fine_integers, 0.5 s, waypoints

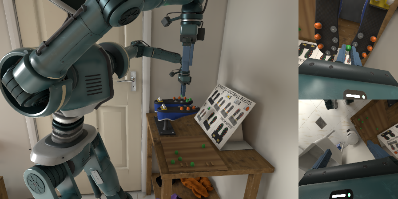R 413 52 487, 0 0 -100, 0 100 0, 110. L 345 621 216, 1 -1 -100, -39 92 -1, 17. Base. Camera 475 -613 583, -26 91 -32, 96 28 2
41311,5213,48718,2,-31415,-6,11000,34514,62079,21556,-6168,30717,-123,1657,0,0,0

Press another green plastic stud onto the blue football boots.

41306,5250,48702,1,-31414,4,11000,33945,64860,20074,-6165,30729,-35,0,17,9,-3
